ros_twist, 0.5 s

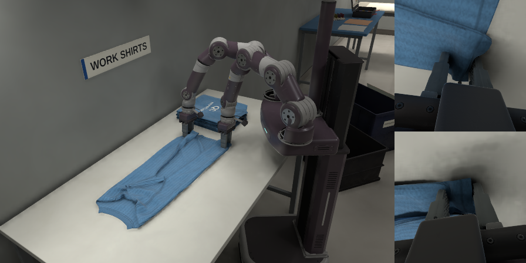R 503 -216 16, 7 11 -99, -55 -83 -13, 38. L 309 -103 15, 6 11 -99, -54 -83 -13, 33. Base. Camera 406 1291 904, 3 -86 -50, -100 -1 -4

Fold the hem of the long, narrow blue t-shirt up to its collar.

right_twist: {linear: {x: 0.003, y: 0.006, z: 0.000}, angular: {x: 0.02, y: -0.01, z: 0.00}}
right_gripper: {position: 0.033}
left_twist: {linear: {x: 0.004, y: 0.005, z: 0.002}, angular: {x: 0.02, y: -0.02, z: -0.01}}
left_gripper: {position: 0.028}
cmd_vel: {linear: {x: 0.000, y: 0.000}, angular: {z: 0.000}}
